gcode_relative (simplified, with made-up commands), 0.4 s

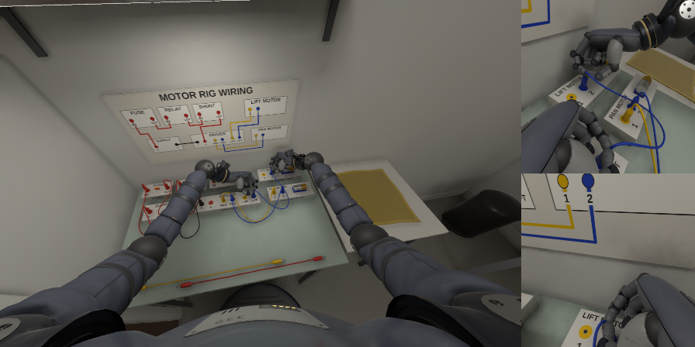R 641 -70 61, -7 63 -77, 99 14 2, 0, tips 18 39 105, 19 51 107, 7 45 62, -10 43 56, -22 42 51. L 514 7 61, -54 -55 -64, -78 60 14, 0, tips 18 -39 105, 20 -51 106, 7 -45 62, -10 -43 56, -22 -42 51. Base. Camera 118 -3 678, 63 -2 -78, -4 -100 0

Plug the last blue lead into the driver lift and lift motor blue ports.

T1 G91 G1 X-0.3 Y-0.3 Z-0.8 A0.0 B0.0 C0.0 S0.3
T2 G91 G1 X-0.4 Y-0.6 Z3.1 A0.0 B0.0 C0.0 S0.5
